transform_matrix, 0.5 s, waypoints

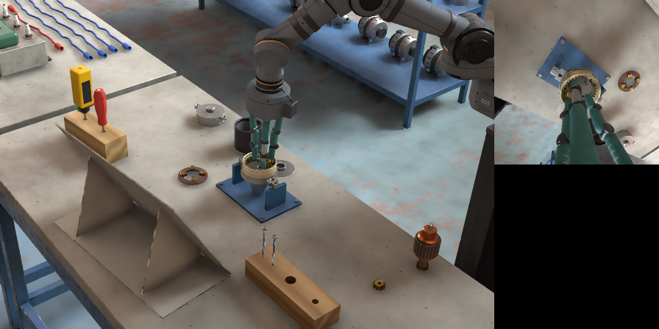R 594 -320 921, 1 -4 -100, 99 -17 1, 31. Base. Camera 1571 839 1953, -51 -64 -57, -79 61 2
matrix: 0.171 0.985 0.008 0.594 0.984 -0.171 -0.040 -0.320 -0.038 0.015 -0.999 0.921; gripper: 0.031
base: 0.000 0.000 0.000

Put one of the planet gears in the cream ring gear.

matrix: 0.214 0.977 0.006 0.594 0.976 -0.214 -0.040 -0.321 -0.038 0.015 -0.999 0.917; gripper: 0.023
